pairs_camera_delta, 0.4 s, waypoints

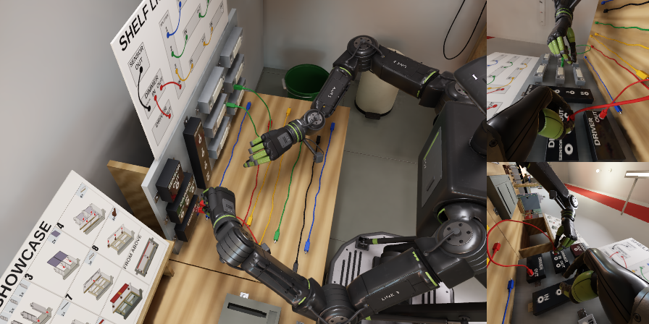R 16 3 1107, -84 41 35, -27 25 -93, 2, tips 15 35 124, 16 59 125, 6 43 74, -10 40 65, -21 39 59. L -92 115 1018, -59 12 80, -27 90 -34, 0, tips 12 -37 124, 19 -58 126, 7 -45 62, -10 -43 56, -22 -42 51. Base. Camera 1066, -5 -60 -80

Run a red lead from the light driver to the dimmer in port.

R: position x=+0 y=-2 z=-1 rotation rx=+0.1 ry=+0.0 rz=-0.1 grip=+6 thumb thumb_x=+0 thumb_y=-4 thumb_z=+1 index index_x=-1 index_y=+4 index_z=+1 middle middle_x=+0 middle_y=+0 middle_z=+0 ring ring_x=+0 ring_y=+0 ring_z=+0 little little_x=+0 little_y=+0 little_z=+0 | L: position x=-5 y=-3 z=+1 rotation rx=+0.0 ry=+0.0 rz=-0.1 thumb thumb_x=+6 thumb_y=-14 thumb_z=-5 index index_x=+0 index_y=+14 index_z=-6 middle middle_x=+0 middle_y=+0 middle_z=+0 ring ring_x=+0 ring_y=+0 ring_z=+0 little little_x=+0 little_y=+0 little_z=+0
